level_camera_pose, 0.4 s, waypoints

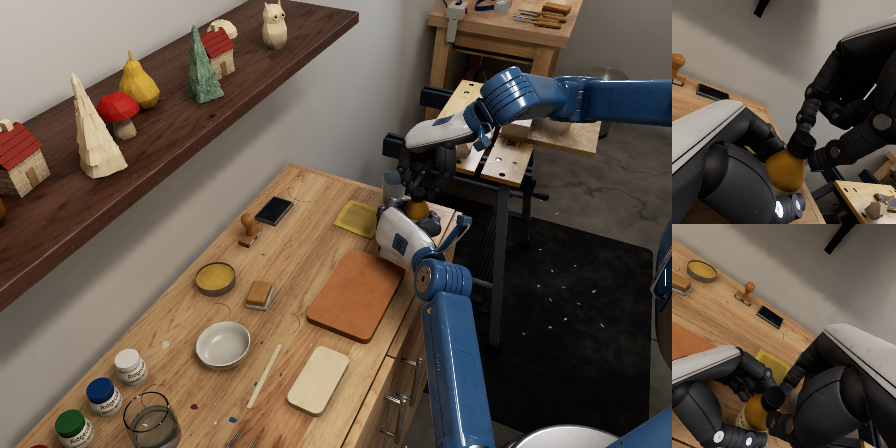R 190 685 902, -3 100 -1, -87 -2 49, 9, tips 22 46 176, 22 91 177, 9 62 105, -14 57 94, -30 55 84. L 190 754 909, 41 35 84, 88 8 -46, 38, tips 23 -37 176, 30 -95 177, 6 -99 176, -18 -99 172, -39 -99 155. Camera 835, 0 66 75, 100 0 0
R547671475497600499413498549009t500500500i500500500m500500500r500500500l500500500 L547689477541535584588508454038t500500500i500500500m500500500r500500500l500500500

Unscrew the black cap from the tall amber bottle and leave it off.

R547671475497600499413498549014t500495501i499500501m500500501r500500501l500500501 L547689477541535584588508454024t499455482i499523493m501514495r501508498
